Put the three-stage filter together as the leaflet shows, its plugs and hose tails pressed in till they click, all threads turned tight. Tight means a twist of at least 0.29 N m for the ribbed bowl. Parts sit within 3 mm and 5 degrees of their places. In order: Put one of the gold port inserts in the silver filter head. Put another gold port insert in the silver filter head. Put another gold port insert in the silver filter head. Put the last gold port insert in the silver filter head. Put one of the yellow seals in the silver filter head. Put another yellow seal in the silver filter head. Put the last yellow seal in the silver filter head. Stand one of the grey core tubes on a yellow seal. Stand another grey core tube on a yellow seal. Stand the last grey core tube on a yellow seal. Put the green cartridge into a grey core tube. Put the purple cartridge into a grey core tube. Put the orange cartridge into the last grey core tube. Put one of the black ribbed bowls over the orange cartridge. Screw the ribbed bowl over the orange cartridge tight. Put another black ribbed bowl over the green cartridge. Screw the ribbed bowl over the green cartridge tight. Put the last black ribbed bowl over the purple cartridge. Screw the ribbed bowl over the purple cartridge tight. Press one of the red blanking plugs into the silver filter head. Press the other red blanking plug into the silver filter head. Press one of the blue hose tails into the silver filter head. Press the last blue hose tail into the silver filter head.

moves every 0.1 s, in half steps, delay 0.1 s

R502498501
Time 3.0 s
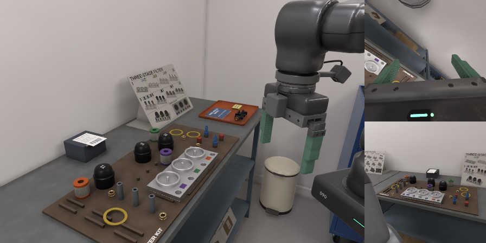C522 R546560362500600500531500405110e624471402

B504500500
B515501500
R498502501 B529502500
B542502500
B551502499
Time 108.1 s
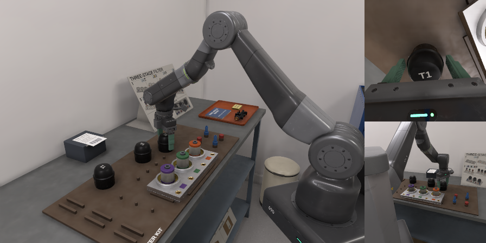C522 R479625497500600500552500414086e528506445

hold
R502498499500500500472
hold
hold
hold
hold
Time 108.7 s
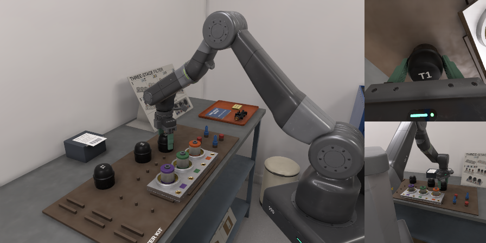C522 R479625497500600500552500414070e528507445

hold
R505470497500490500500
R510440493500478500500
R531422478502460501500
R554420463500444500500
R570428451500438500500
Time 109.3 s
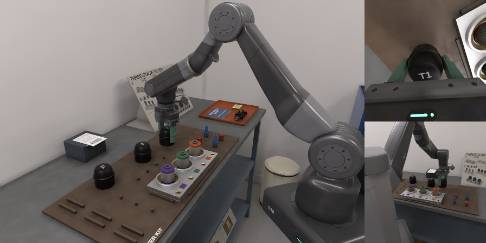C522 R482615495500600500566500425070e533499441

R580442446500436500500
R585452441500436500500
R585464443498438499500
R567492454499448498500
R546518469501460498500
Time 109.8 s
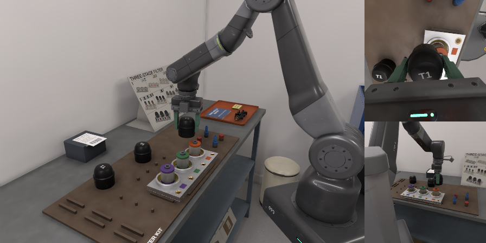C522 R503600480499600500597501476070e553482428

R521518483500478500500
hold
R503498497
hold
hold
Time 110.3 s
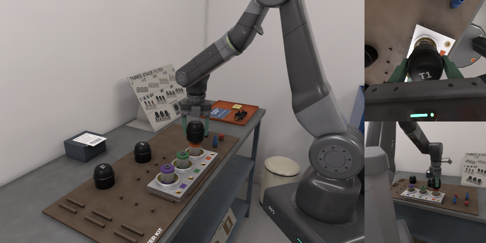C522 R509602476500600500600500494070e555480426

hold
R500500500
hold
hold
R501498498
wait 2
R502518499
R502538499
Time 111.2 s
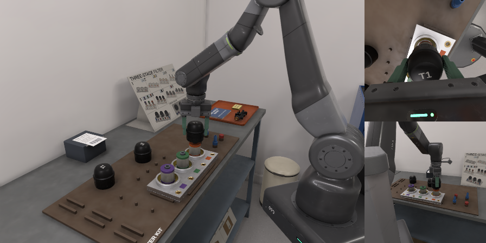C522 R509602476500600500600500494070e555480426

R501548498
R501548498
R501538498
R502524499
R503514497
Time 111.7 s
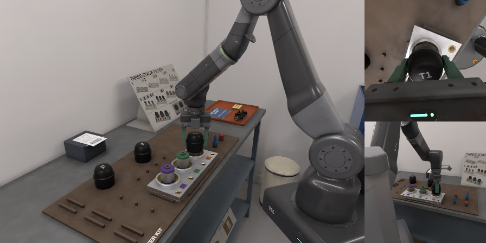C522 R509614476500600500600500494070e548485431

R502508499500508500500
R501502498500546500500
R501502498500588500500
R501502498500606500500
R501502498500608500500
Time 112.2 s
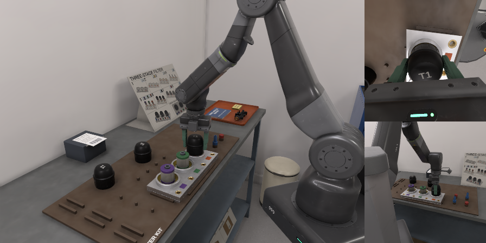C522 R509617476500600500592500461070e547486431

R501502498500608500500
R501502498500610500500
R501502498500610500500
R501502498500610500500
R501502498500610500500
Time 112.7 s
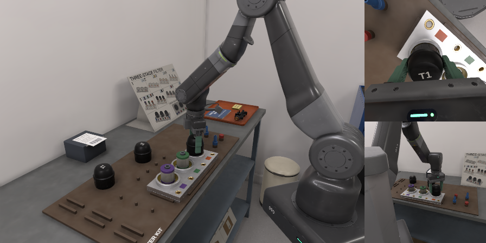C522 R509617476500600500513500401070e547486432

R501502498500610500500
R501502498500610500500
R501502498500608500500
R501502498500608500500
R501502498500610500500
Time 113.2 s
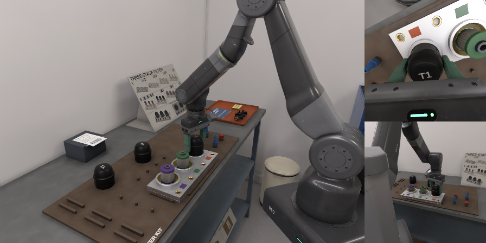C522 R509617476500600500421500439070e547486432

R501502498500610500500
R501502498500610500500
R501502498500610500500
R501502498500610500500
R501502498500610500500
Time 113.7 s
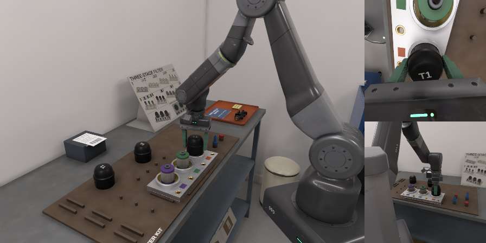C522 R509617476500600500407500538070e547486432

R501502498500602500510
R501502498500562500508
R501502498500522500500
hold
hold
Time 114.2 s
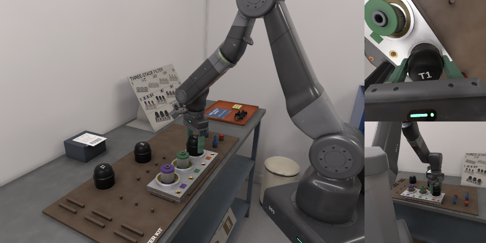C522 R509617476500600500453500588074e547486432

hold
R501498498500492500500
R501498498500454500500
R502498499500412500500
R502498499500394500500
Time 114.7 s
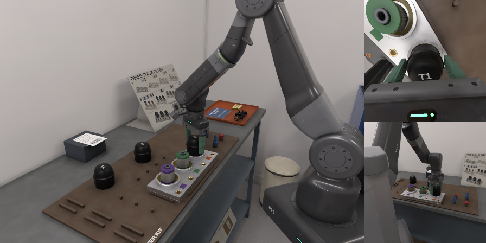C522 R509618476500600500441500580078e546486432

R502498499500392500500
R501500498500392500500
R501500498500392500500
R502498499500392500500
R502498499500392500500
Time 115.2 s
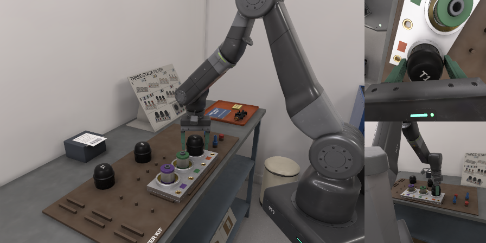C522 R509618476500600500400500491078e546486432

R502498501500390500500
R500498500500390500500
R501500498500392500500
R501500498500392500500
R502498499500392500500
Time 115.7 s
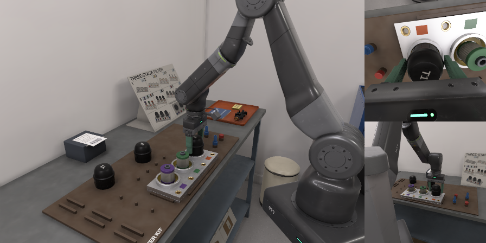C522 R509617476500600500458500409078e546486432

R502498499500392500500
R502498499500392500500
R501500498502392501500
R501500498502392501500
R502498499500392500500
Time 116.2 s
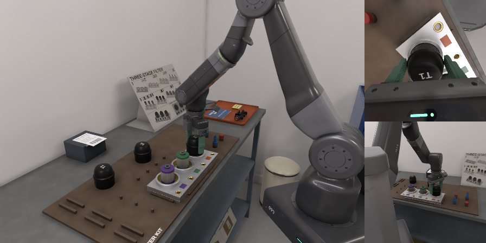C522 R509618476500600500557500418078e547486432

R502498499500392500500
R501498498500398500500
R501498498500436500500
hold
hold
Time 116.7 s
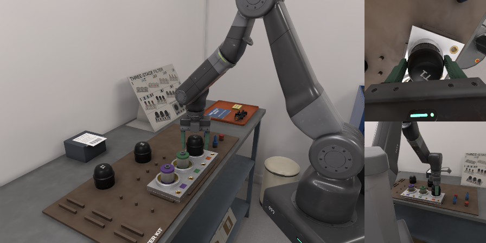C522 R509617476500600500600500494078e547486432

R502500499500500500481
hold
hold
hold
hold
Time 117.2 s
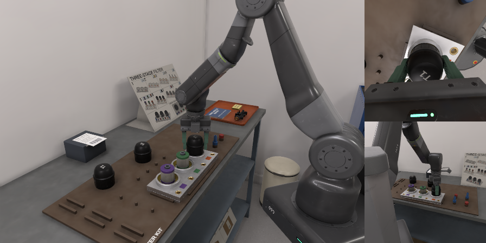C522 R509618476500600500600500495069e546486432

hold
R501498498500548500500
R501498498500594500500
R501498498500606500500
R501498498500608500500
R501498498500610500500
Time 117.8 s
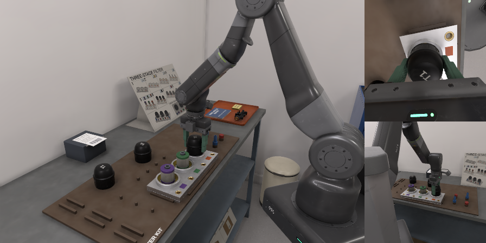C522 R509618476500600500576500435069e546486432

R501498498500608500500
R501498498500608500500
R501498498500608500500
R501498498500608500500
R501498498500610500500
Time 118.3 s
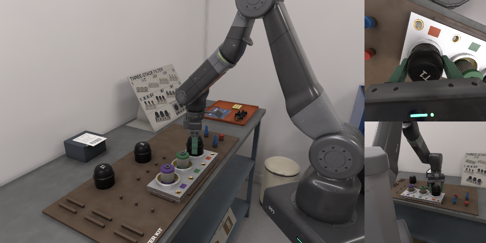C522 R509618476500600500482500402069e546486432

R501498498500610500500
R501498498500608500500
R501498498500608500500
R501498498500608500500
R501498498500608500500
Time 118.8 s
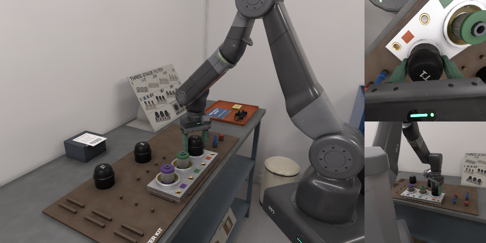C522 R509618476500600500406500467069e546486432

R501498498500608500500
R501498498500610500500
R501498498500610500500
R501498498500608500500
R501498498500600500510
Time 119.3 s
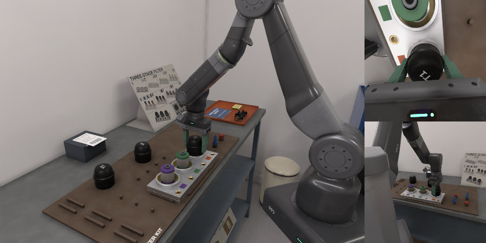C522 R509618476500600500424500565069e546486432

R501498498500562500509
R501498498500522500500
hold
R501500498500492500500
R502500499500452500500
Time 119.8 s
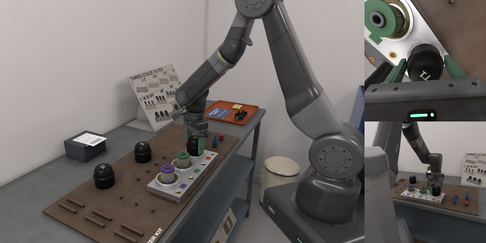C522 R509618476500600500453500588078e546486432

R502498499500412500500
R502498499500396500500
R501498498500392500500
R501500498500390500500
R502500499500392500500
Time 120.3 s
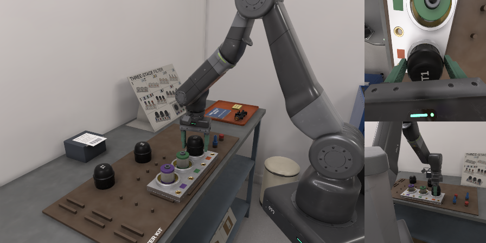C522 R509618476500600500402500521078e546487432

R502498499500392500500
R501498498500392500500
R501498498500392500500
R502498499500392500500
R502498499500392500500
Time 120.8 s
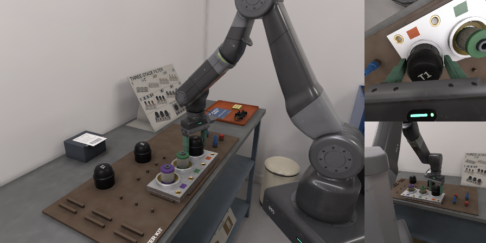C522 R509618476500600500432500427078e546487432

R502500499500390500500
R501500498500390500500
R500498500502392501500
R501498498502392501500
R502498499500392500500
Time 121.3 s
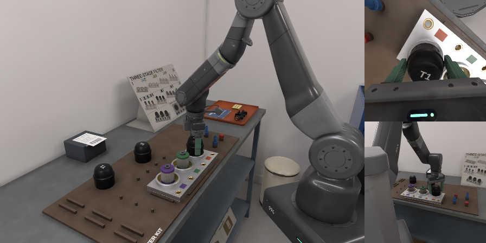C522 R509618476500600500529500404078e546487432

R502498499500392500500
R502500499500392500500
R501500498500392500500
R501498498500400500500
R501498498500438500500
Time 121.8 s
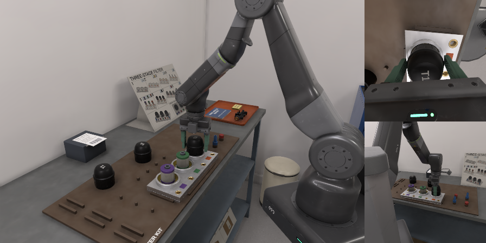C522 R509618476500600500597500476078e546487432

R502498499502478501500
hold
R502498499500500500480
hold
hold
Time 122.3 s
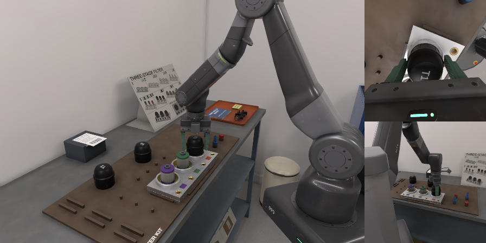C522 R509618476500600500600500495078e546486432

hold
R501500498
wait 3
R501500498500546500500
R501500498500592500500
R501500498499606502500
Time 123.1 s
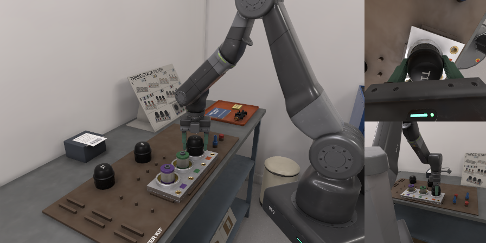C522 R509618476500600500598500481069e546487432

R501500498500606500500
R501500498500606500500
R501500498500606500500
R501500498500606500500
R501500498500606500500
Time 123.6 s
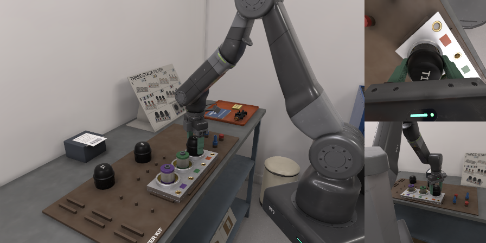C522 R509618476500600500535500406069e546487432

R501500498500606500500
R501500498500606500500
R501500498500606500500
R501500498500606500500
R501500498500606500500
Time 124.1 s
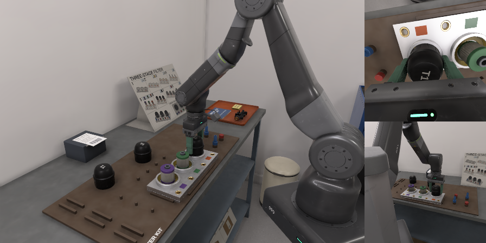C522 R509618476500600500439500421069e546487432

R501500498500606500500
R501500498500606500500
R501500498500606500500
R501500498500608500500
R501500498500608500500
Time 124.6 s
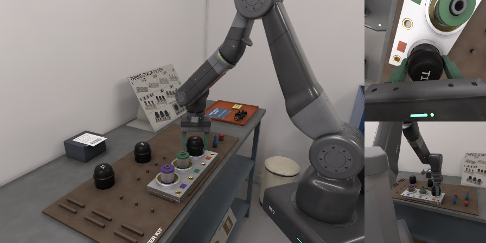C522 R509619476500600500401500510069e546487432

R501500498500606500500
R501500498500602500500
R501500498500586500500
R501500498500568500500
R501500498500556500500
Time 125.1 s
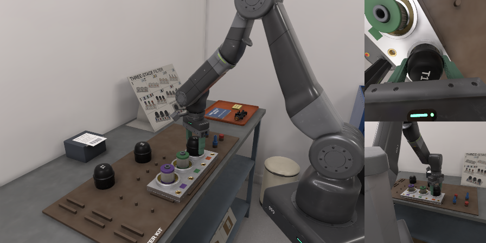C522 R509619476500600500451500587069e546487432

R501500498500546500500
R501500498500528500500
hold
hold
R502500499500508500511
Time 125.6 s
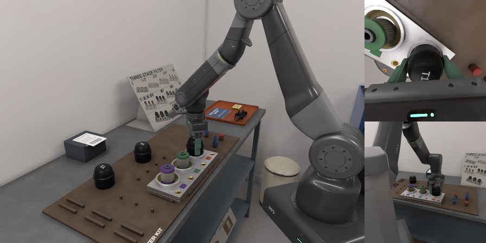C522 R509619476500600500480500598070e546487432

hold
hold
R501498498
R501492498
R501468498
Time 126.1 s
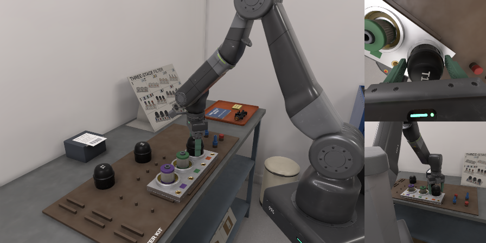C522 R509619476500600500482500598081e546487432

R502444499500498500500
R500430500499478502500
R494428498500458500506
R484434500500444500500
R471446498500438500500
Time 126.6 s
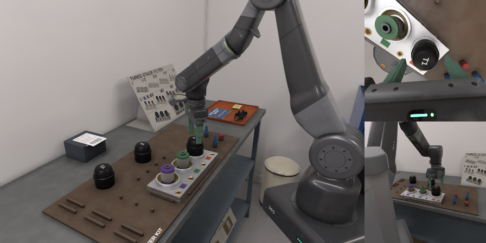C522 R509604476500600500467500594081e554481427

R459460499500436500500
R449474498500436500500
R444488499500438500500
R440496498500436500500
R440502498500436500500
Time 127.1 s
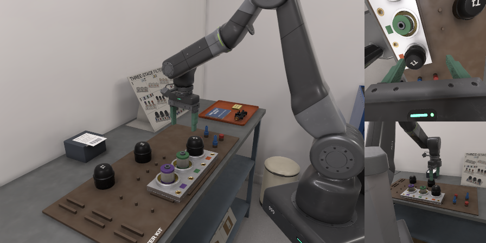C522 R497595476500600500419500559087e552482425

R442508500500436500500
R444512499500436500500
R442514498499438502500
R442514498499438502500
R444516499502436501500
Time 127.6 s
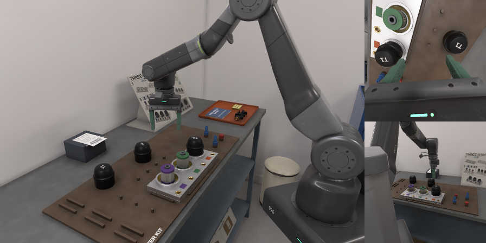C522 R480597476500600500400500501087e540488427

R444516499502436501500
R444518499499436502500
R448524500499436502500
R452530499500438500500
R465536499500442500500
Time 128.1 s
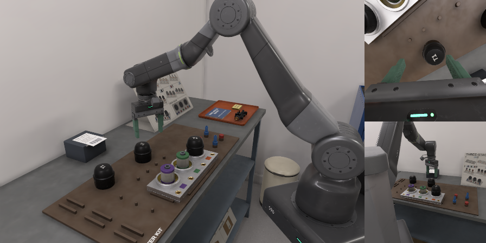C522 R464603476500600500418500443087e529498429

R478538498499448502500
R490522499501470502500
R501506498502490501500
R505498497
hold
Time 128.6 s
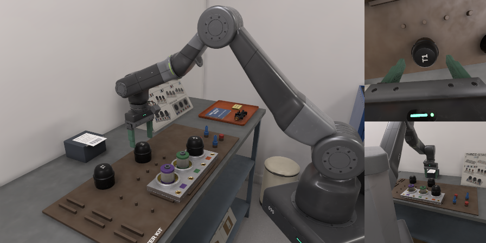C522 R458611476500600500444500417087e523504430

hold
R502498501
R502506501
R502522499
R502538499
R502548499
